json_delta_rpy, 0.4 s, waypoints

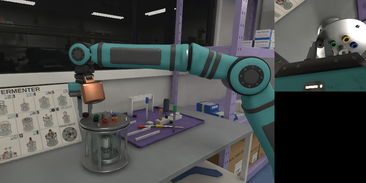R 683 565 991, 0 0 -100, -23 -97 -1, 23. Base. Camera 18 842 1212, 77 -61 -19, -62 -78 2

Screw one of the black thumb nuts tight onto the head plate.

{"arm": {"position": {"x": 0.4, "y": -0.6, "z": -0.8}, "rotation": {"roll": -0.1, "pitch": 0.4, "yaw": -58.2}, "grip": 0.00}, "base": {"forward": 0.0, "left": -0.6, "turn_left": 0.0}}
